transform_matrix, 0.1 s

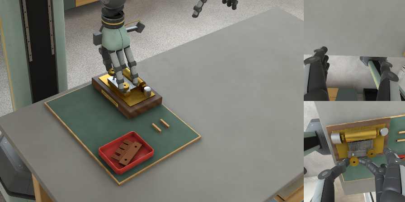R 407 14 99, 4 0 -100, 100 0 4, 18, tips 0 -19 145, 23 77 145, 0 16 146, -23 77 145. L 375 417 178, 0 0 -100, 0 -100 0, 126, tips 0 76 145, 23 -74 147, 0 -74 147, -23 -74 147. Base. Camera 1219 -528 830, -57 50 -65, 59 80 8
right matrix: 0.002 0.999 0.043 0.407 1.000 -0.001 -0.002 0.014 -0.002 0.043 -0.999 0.099; gripper: 0.018; thumb: 0.000 -0.019 0.145; index: 0.023 0.077 0.145; middle: 0.000 0.016 0.146; ring: -0.023 0.077 0.145
left matrix: 1.000 0.001 -0.002 0.375 0.001 -1.000 -0.002 0.417 -0.002 0.002 -1.000 0.178; gripper: 0.126; thumb: 0.000 0.076 0.145; index: 0.023 -0.074 0.147; middle: 0.000 -0.074 0.147; ring: -0.023 -0.074 0.147
base: 0.000 0.000 0.000

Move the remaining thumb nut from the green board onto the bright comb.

right matrix: 0.002 0.999 0.045 0.407 1.000 -0.002 0.000 0.020 0.000 0.045 -0.999 0.094; gripper: 0.003; thumb: 0.000 -0.010 0.142; middle: 0.000 0.004 0.141; ring: -0.023 0.077 0.146
